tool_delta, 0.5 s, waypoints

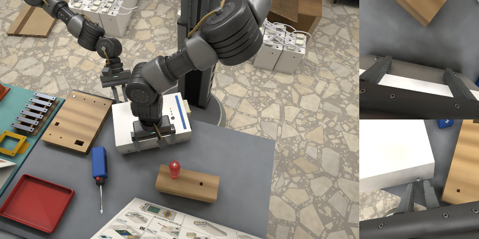R -221 758 521, 15 74 -65, -97 0 -23, 21. L -80 735 336, 2 99 -10, -97 0 -23, 109. Base. Camera 794, 0 86 51, 100 0 0

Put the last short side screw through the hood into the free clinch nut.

R502532444502488547503 L500500500500500500500 B500500500
